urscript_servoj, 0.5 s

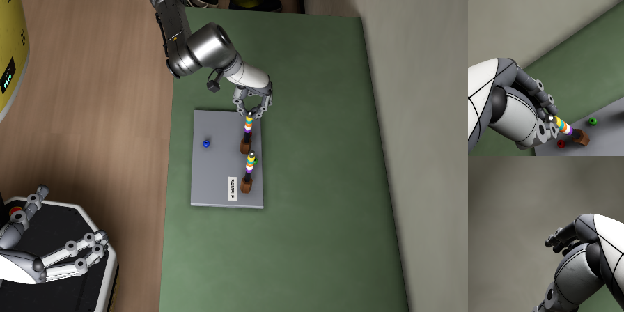R joints -8 37 66 130 -80 68 -107, 362 -419 557, 54 84 7, 84 -54 -4, 104, tips 9 -10 133, 25 112 135, 7 113 135, -11 113 131. L joints 39 41 -55 117 20 -90 79, 615 159 164, 0 -2 -100, -99 -17 0, 9, tips 16 -37 134, 26 -62 136, 7 -62 135, -11 -43 71. Torso joints 828. Base. Camera 585 -930 1444, 0 60 -80, 99 11 9
servoj([-0.1477, 0.6401, 1.1436, 2.2636, -1.3998, 1.1846, -1.8664]) # right
rq_move(0) # right
set_thumb([0.009, -0.010, 0.133]) # right
set_index([0.025, 0.112, 0.135]) # right
set_middle([0.007, 0.113, 0.135]) # right
set_ring([-0.011, 0.113, 0.131]) # right
servoj([0.6805, 0.7189, -0.9668, 2.0460, 0.3435, -1.5777, 1.3755]) # left
rq_move(233) # left
set_thumb([0.016, -0.037, 0.134]) # left
set_index([0.026, -0.062, 0.136]) # left
set_middle([0.007, -0.062, 0.135]) # left
set_ring([-0.011, -0.043, 0.071]) # left
set_torso([0.828])
set_base([0.000, 0.000, 0.0000])

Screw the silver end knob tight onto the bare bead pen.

servoj([-0.1472, 0.6436, 1.1453, 2.2653, -1.3996, 1.1838, -1.8614]) # right
servoj([0.6968, 0.8110, -0.9913, 2.0637, 0.4357, -1.3668, 1.1655]) # left
rq_move(255) # left
set_thumb([0.017, -0.048, 0.131]) # left
set_index([0.025, -0.055, 0.134]) # left
set_middle([0.006, -0.056, 0.133]) # left
set_ring([-0.011, -0.043, 0.068]) # left
set_torso([0.827])
set_base([0.000, 0.000, -0.0002])
